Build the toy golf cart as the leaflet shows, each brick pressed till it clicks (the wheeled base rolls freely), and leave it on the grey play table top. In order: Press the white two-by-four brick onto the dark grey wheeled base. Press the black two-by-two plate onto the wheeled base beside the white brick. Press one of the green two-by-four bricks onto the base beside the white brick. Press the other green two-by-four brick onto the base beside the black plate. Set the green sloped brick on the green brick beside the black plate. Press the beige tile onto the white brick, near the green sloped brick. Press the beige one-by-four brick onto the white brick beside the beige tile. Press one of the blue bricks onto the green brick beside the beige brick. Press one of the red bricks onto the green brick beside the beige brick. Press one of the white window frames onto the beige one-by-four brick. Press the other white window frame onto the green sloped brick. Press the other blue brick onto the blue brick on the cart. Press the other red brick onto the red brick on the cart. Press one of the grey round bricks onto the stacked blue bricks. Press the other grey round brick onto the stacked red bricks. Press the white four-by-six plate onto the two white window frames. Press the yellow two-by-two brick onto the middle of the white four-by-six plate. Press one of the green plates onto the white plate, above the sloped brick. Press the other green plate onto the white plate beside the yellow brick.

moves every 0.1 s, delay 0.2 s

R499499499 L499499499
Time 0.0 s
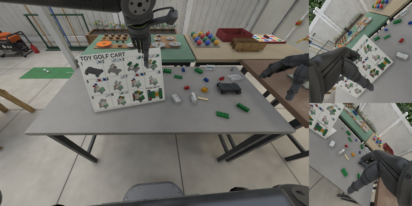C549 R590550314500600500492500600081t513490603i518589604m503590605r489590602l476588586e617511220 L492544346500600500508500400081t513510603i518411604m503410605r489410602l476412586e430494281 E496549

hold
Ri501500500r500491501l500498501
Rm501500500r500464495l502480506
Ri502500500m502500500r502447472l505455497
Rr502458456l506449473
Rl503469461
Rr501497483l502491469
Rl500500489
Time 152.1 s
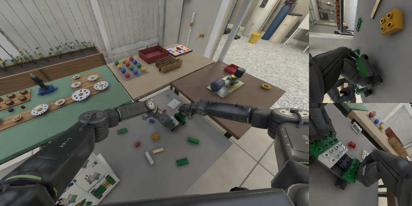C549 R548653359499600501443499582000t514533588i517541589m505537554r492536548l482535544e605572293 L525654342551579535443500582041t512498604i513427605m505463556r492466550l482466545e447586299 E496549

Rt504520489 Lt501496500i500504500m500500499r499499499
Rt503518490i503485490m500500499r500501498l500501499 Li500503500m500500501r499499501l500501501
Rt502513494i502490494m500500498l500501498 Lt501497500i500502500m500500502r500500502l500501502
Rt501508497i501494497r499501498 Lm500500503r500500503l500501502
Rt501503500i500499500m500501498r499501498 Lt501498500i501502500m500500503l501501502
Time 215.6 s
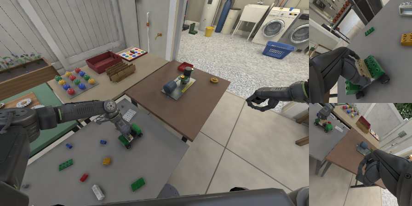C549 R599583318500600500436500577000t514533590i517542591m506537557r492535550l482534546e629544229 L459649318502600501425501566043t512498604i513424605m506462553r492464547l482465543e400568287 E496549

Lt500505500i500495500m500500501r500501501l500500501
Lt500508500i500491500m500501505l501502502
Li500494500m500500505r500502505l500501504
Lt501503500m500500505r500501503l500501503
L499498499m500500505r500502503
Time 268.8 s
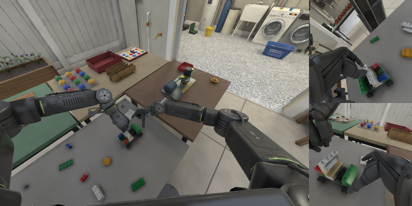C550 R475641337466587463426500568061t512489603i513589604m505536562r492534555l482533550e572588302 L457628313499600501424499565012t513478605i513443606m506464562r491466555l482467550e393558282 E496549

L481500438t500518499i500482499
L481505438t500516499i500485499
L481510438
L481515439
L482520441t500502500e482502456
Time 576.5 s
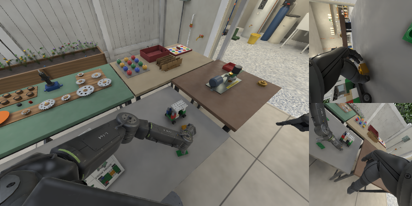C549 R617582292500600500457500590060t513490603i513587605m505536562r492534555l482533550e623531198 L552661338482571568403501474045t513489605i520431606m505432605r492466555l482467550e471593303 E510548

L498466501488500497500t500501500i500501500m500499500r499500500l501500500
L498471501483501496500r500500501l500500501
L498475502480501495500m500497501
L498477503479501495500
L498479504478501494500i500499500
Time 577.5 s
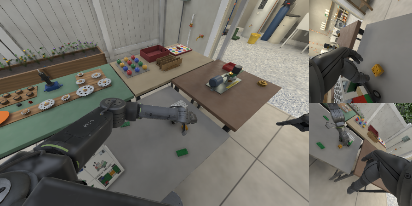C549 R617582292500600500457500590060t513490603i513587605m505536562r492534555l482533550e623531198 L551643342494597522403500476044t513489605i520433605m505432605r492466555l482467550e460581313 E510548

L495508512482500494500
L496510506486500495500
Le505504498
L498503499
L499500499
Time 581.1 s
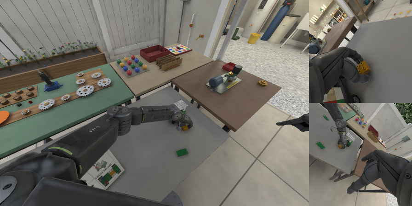C549 R617582292500600500457500590060t513490603i513587605m505536562r492534555l482533550e623531198 L551661341500600500402500478044t513489605i520433605m505432605r492466555l482467550e466588308 E510548

Li500505500m500505500
Lt500495500i500505500m500505500
Lt500496500i500506500m500505500
Lt499496500i500506500m500505500
Lt499500500i500506500m500505500
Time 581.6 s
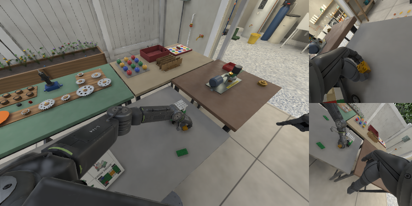C549 R617582292500600500457500590060t513490603i513587605m505536562r492534555l482533550e623531198 L551661341500600500402500478030t513483605i520441606m505440606r492466555l482467550e466588308 E510548

Lt500495499i500503499m500502499
Lt502485496i499506498m500505497r500500498l500500498
Lt503475493i498509497m499509496l501500498
Lt503475492i498511497m499510496r500500497
Li499513496m499511496l501499498
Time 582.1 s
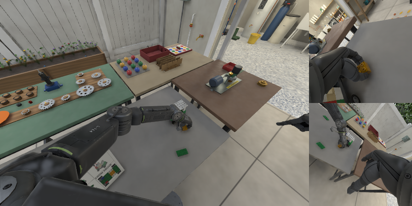C549 R617582292500600500457500590060t513490603i513587605m505536562r492534555l482533550e623531198 L551661341500600500402500478027t513481604i520442605m505442605r492466554l482467549e466588308 E510548

Lr500500498
Lt502477493r500500498l500500498
Lr500500498l500500498
hold
Lr500500498l500500498
hold
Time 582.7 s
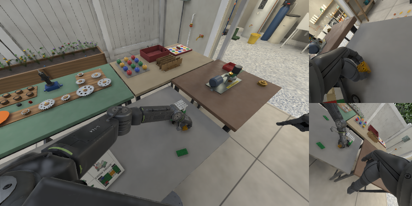C549 R617582292500600500457500590060t513490603i513587605m505536562r492534555l482533550e623531198 L551661341500600500402500478026t513481604i521442605m505442605r492466550l482466545e466588308 E510548

hold
Lr500499499l500499499
hold
hold
hold
Lr499499499l500499499
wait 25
L499486500500499500500
L499472501500497500500
L497459505500494500500e487477515
L496454510500491500500e488473516
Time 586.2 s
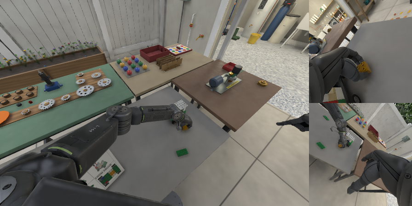C549 R617582292500600500457500590060t513490603i513587605m505536562r492534555l482533550e623531198 L551655342500600500403500476026t513481604i521442605m505442605r491465547l482465543e464586309 E510548

L493449518500489500500e489469516
L492446525499487500500
L490446532499486500500i497513496m500511497r500499500
L488451537500485500500
L487466542500486500500
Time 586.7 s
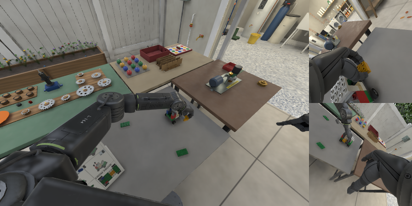C549 R618582292500600500457500590060t513490603i513587605m505536562r492534555l482533550e623531198 L548635350499600499408499461026t513481604i520442605m505442605r491465547l482465543e459574316 E510548

L486482544500487500500
L487496539500490500500
L490502531501493500500
L493503518501496500500
hold
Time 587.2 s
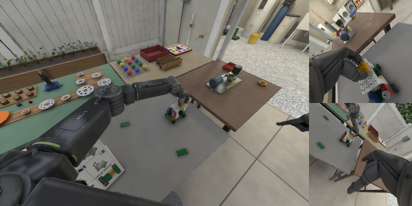C549 R618582291500600500457500590060t513490603i513587605m505536562r492534555l482533550e623531198 L543628368500600499417499445026t513481604i519442605m505442605r491464547l482465543e461570316 E510548

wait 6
L499499499
hold
hold
hold
hold
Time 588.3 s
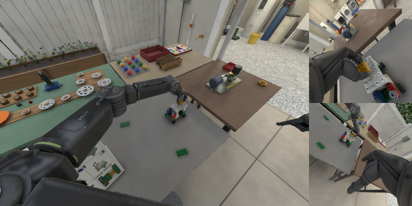C549 R618582291500600500457500590060t513490603i513587605m505536562r492534555l482533550e623531198 L542628370499600499417499444026t513481604i519442605m505442605r491464547l482465543e462570316 E510548

hold
hold
hold
hold
hold
Lt501476492
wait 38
Lt502477493i500513497m500512495
hold
hold
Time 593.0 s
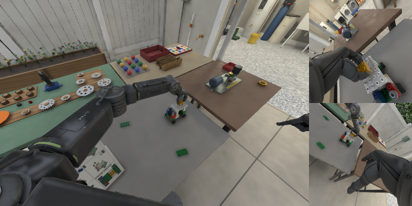C549 R618582291500600500457500590060t513490603i513587605m505536562r492534555l482533550e623531198 L542628370499600499417499444026t512481604i519442605m505442605r491464547l482465543e462570316 E510548

hold
hold
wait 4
Lt503476492i498512496
hold
hold
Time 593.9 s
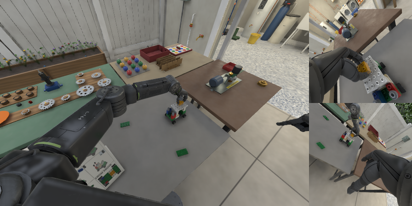C549 R618582291500600500457500590060t513490603i513587605m505536562r492534555l482533550e623531198 L542628370499600499417499444026t512481604i520443606m506442605r491464547l482465543e462570316 E510548

hold
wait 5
Lt504476493
hold
hold
hold
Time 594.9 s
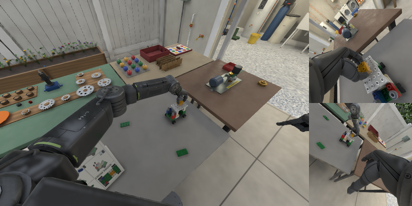C549 R618582291500600500457500590060t513490603i513587605m505536562r492534555l482533550e623531198 L542628370499600499417499444026t514481604i520443605m506443605r491464547l482465543e462570316 E510548

hold
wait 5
Lt501476492m499510496
hold
L498500497
L498500495
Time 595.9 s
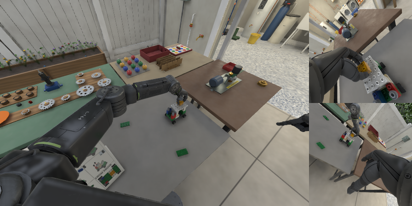C549 R618582291500600500457500590060t513490603i513587605m505536562r492534555l482533550e623531198 L542628370499600499417499444026t513481604i520443605m505443605r491464547l482465543e462570316 E510548

hold
hold
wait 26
Lt501476492
hold
L499500499
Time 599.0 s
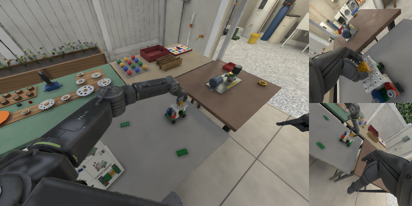C549 R618582291500600500457500590060t513490603i513587605m505536562r492534555l482533550e623531198 L542628369499600499417499444026t513481604i520443605m505442605r491464547l482465543e461570316 E510548

L499504499
L499506499501501499500
L498506499
L498504500
L498503500500500500500
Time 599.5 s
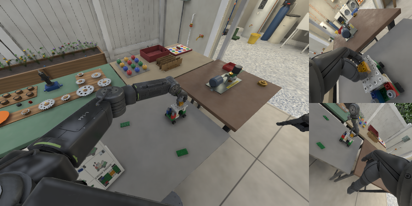C549 R618582291500600500457500590060t513490603i513587605m505536562r492534555l482533550e623531198 L542630369500600500417500444026t513481604i520443605m505442605r491464547l482465543e461571316 E510548

L499502499
L500501498
L500501497
hold
L499502498
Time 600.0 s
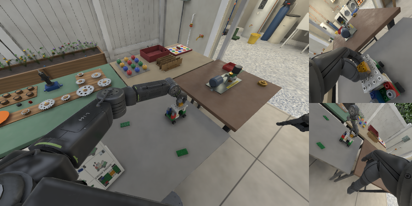C549 R618582291500600500457500590060t513490603i513587605m505536562r492534555l482533550e623531198 L542631369500600500417500445026t512481604i520443605m505442605r491464547l482465543e462572316 E510548

L499503499
L499504500
L498505499
L498505499
L498505499
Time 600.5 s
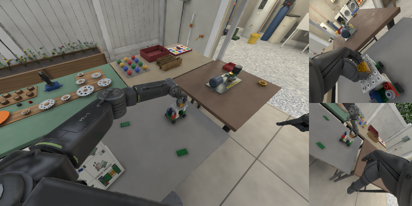C549 R618582292500600500457500590060t513490603i513587605m505536562r492534555l482533550e623531198 L543631369500600500417500445026t512481604i520443605m505442605r491464547l482465543e462572316 E510548

hold
hold
hold
hold
hold
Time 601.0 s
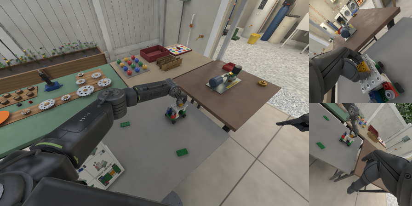C549 R618582292500600500457500590060t513490603i513587605m505536562r492534555l482533550e623531199 L543632369500600500417500445026t513481604i520443605m505443604r491464547l482465543e462573316 E510548

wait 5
L498505499
L498506499
hold
L498506499
hold
L498506499
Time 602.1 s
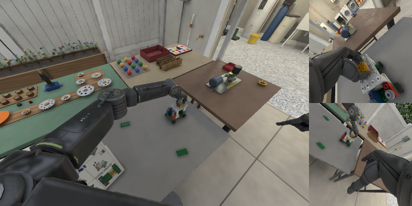C549 R618582292500600500457500590060t513490603i513587605m505536562r492534555l482533550e623531199 L543632369500600500417500445026t513481604i520443605m505443604r491464547l482465543e463573316 E510548

hold
hold
Lt503476493m500510497
hold
hold
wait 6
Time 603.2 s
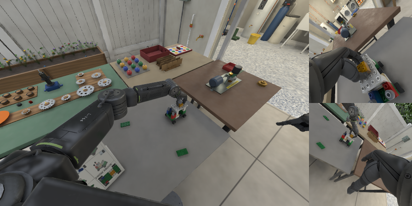C549 R618582292500600500457500590060t513490603i513587605m505536562r492534555l482533550e623531199 L543632369500600500417500445026t513481604i520443605m505443605r491464547l482465543e463573316 E510548

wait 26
Lt504476493i498513496m499509498
hold
hold
hold
hold
hold
hold
hold
hold
hold
hold
hold
hold
hold
hold
hold
hold
hold
hold
Lt503476493
hold
hold
hold
hold
hold
hold
hold
hold
hold
hold
hold
hold
hold
hold
hold
hold
hold
hold
hold
hold
hold
hold
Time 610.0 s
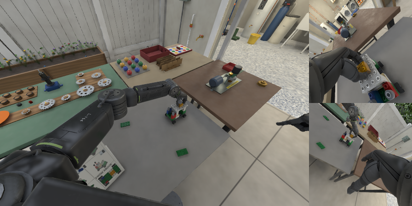C549 R618582292500600500457500590060t513490603i513587605m505536562r492534555l482533550e623531199 L543632369500600500417500445026t512481604i520443605m505443605r491464547l482465543e463573316 E510548

Lt502476493
hold
hold
L498507499t503468488i499517494m500514495
L498509499t504466487i498518494
L498510499t504466486m500515494
L498511499i498518494
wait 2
L498505499
L498500499t503473491i498513496m500512495
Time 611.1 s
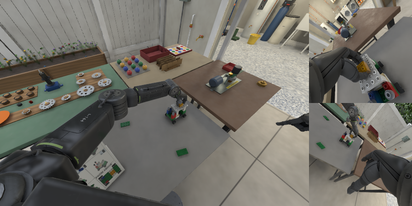C549 R618582292500600500457500590060t513490603i513587605m505536562r492534555l482533550e623531199 L543633370500600500417501445026t512481604i520443605m505443605r491464547l482465543e463573316 E510548

L498499499t501491498i499505499m500504499
Lt500501500i500499500m500499500
Li500499500
Lt500501500i500498500m500498500
Lt500501500i500498500m500498500
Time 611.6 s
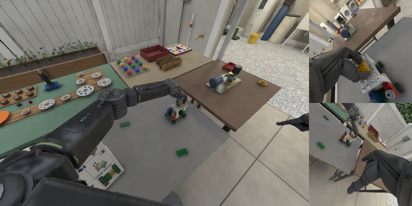C549 R618582292500600500457500590060t513490603i513587605m505536562r492534555l482533550e623531198 L542632369500600500417500445030t513484604i520441605m505441605r491464547l482465543e462573315 E510548

Lt500505500i500494500m500494500r500501501l500501501
Lt500507500i500492500m500492500r500501504
Lt500505500i500494500m500494500r500501503l500502504
Lt500502500r500501505l500501503
L498497499r500501504l501501505e501496501
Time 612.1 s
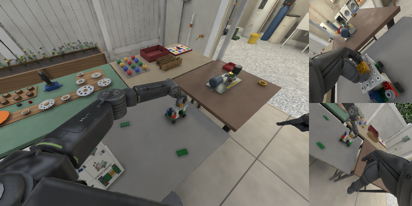C549 R618582291500600500457500590060t513490603i513587605m505536562r492534555l482533550e623531198 L542632369500600500417500445044t512489604i520433605m505433605r491465550l481466544e462573315 E510548

L498486499t500499500r500501504e497490503
L498472498t500496500i500503500m500502500l501500503e494484506
L494462495500499500500t500494500i500505500m500505500e485480507
L487459492l500500501e478479508
L475460485500498500500t500496500i500505500m500504500e463480507
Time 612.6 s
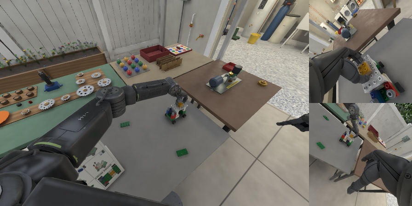C549 R618582291500600500457500590060t513490603i513587605m505536562r492534555l482533550e623531198 L542627368500600500417500445041t512488604i520434605m505434605r492466555l482467549e459568317 E510548

L465460478500498500500t500496500i500505500m500504500e452479505
L457461473500498500500i500505500m500504500e445478502
L453461471499498500500t500497500i500505500m500504500
L452462470499498500500t500496500i500505500m500504500
L453461470499498500500i500505500m500504500
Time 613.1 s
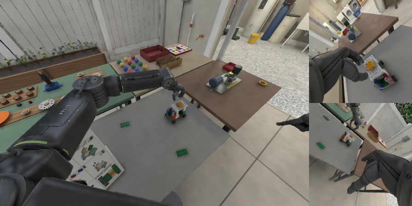C549 R618582291500600500457500590060t513490603i513587605m505536562r492534555l482533550e623531198 L530610361500600501418501442028t513481604i520442605m505441605r492466555l482467550e439559319 E510548

L453461471499498500500t500496500i500505500m500504500
L453462471499498501500t500496500i500505500m500504500
L452463471499498501500t500496500i500505500m500504500
L451464471499498501500t500496500i500505500m500504500
L448466472499497500500t500496500i500505500m500505500e454483473
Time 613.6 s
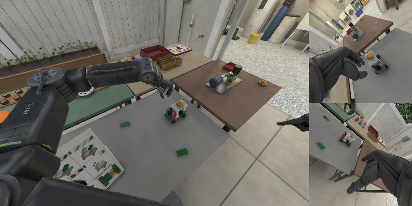C549 R618582292500600500457500590060t513490603i513587605m505536562r492534555l482533550e623531198 L508591347500600501421501439014t513475604i520451605m505448605r492466555l482467550e417551313 E510548

L446468474t500496500i500505500m500505500e452485468
L443473476499498500500t500496500i500505500m500505500e452489463
L441477477499498501500t500496500m500505500e454492459
L438481480500497501500t500496500m500505500
L437486482500497501500t500496500
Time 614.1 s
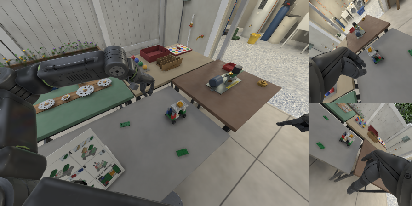C549 R618582292500600500457500590060t513490603i513587605m505536562r492534555l482533550e623531198 L486579336500600501423501436001t513470604i520458606m505455605r492466555l482467550e396546298 E510548

L435491484t500495500
L434495486499498500500t500498500
L434499489499498500500t501490496i499505498m499505497r500500499l500500499
L434503491499497500500t501489496i498506498r500500497l501500498
L434507493t500496498i499502499m500502499
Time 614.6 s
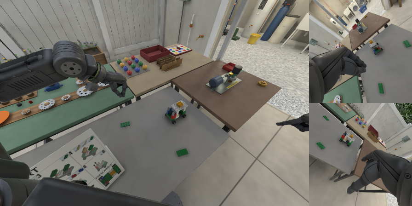C549 R618583292500600500457500590060t513490603i513587605m505536562r492534555l482533550e623531199 L461575330500600501425501433000t513466605i520458606m505458605r492466555l482467550e380547274 E510548

L433509495500497501500t500497499l501500498
L434511495r500500498l500500498e489505451
L435511496500497501500r500499498e493505456
L440510495l500499499e496506463
L445509496500498501500
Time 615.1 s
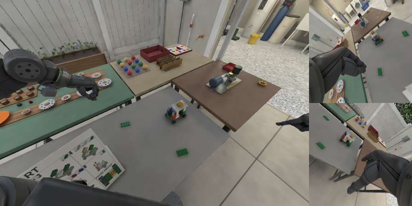C549 R618582292500600500457500590060t513490603i513587605m505536562r492534555l482533550e624531199 L430579328500600501428501430000t512466604i519460605m505459605r492466551l482467547e374549251 E510548

L456507496
L466505497500498501500
L480503498
Lt501496499
L498500499500500500500
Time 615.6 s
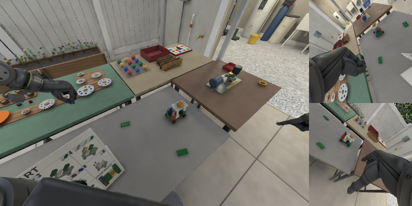C549 R618582292500600500457500590060t513490603i513587605m505536562r492534555l482533550e624531199 L412582326500600501430500429000t512466604i519460605m505459605r492466551l482466546e373550241 E510548

Li501500500
hold
Lt500496498i500499500
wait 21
R487510502500494500500t500507501i500496501
R474521504500487500500t500510499i500491497
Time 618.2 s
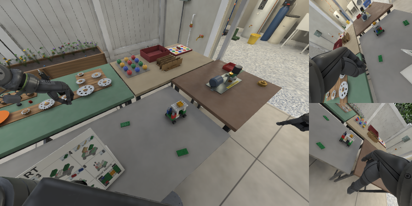C549 R618582292500600500457500590060t513490603i513587605m505536562r492534555l482533550e624531199 L411582326500600501430500429000t512467604i519460605m505459605r492466551l482466546e373550241 E510548

R463532507500481500500t500513493i500488491
R459536508500478500500t500513487i500491488
R456538508500477500500t500511488i500492489
R455538508500477501500t500511493i500490494
R455538508500477501500t501510497i501490497
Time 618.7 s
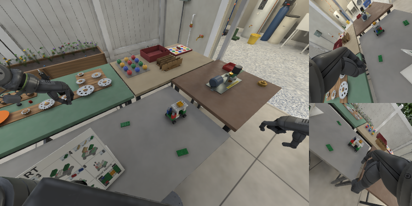C549 R604594295501600500435501576032t513509593i513570594m505536562r492534555l482533550e628538206 L411582326500600501430500429000t512467604i519460605m505459605r492466551l482466546e373550241 E510548

R456537508501477501500t501511499
R456537508501477500500i501495500
R456537508500478500500i500495500
R455537508500478500500t499495500i500498500
R455537508500478500500t499496500i500498500
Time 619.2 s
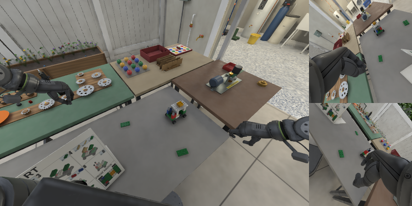C549 R582613299500600500412500547012t514522590i514558591m505536562r492534555l482533550e631553221 L411582326500600501430500429000t512467604i519460605m505459605r492466551l482466546e373550241 E510548

R456537508501477500500t500501500
R456537508501477500500e487541541
R456537508500477500500t501500500i500499500
R456537508500477500500t501502499i501496499m500500499r500500499l500500499
R456538508500477500500t500501500i500499500m499500500r499500500l501500500
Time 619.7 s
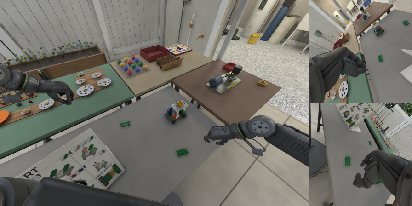C549 R565628302500600500402500517013t514521590i514557591m505536562r492534555l482533550e627572239 L411582326500600501430500429000t512467604i519460605m505459605r492466551l482466546e373550241 E510548

R456537508501478500500t500504499i500497499m500500499r500500499l500500499 Lt501495499i500501499
R458535507501479501500t500500501i500502501m500500501r500500501l500500501
R461532507500480500500
R467528506500483500500
R474521504500487500500 Li500499500
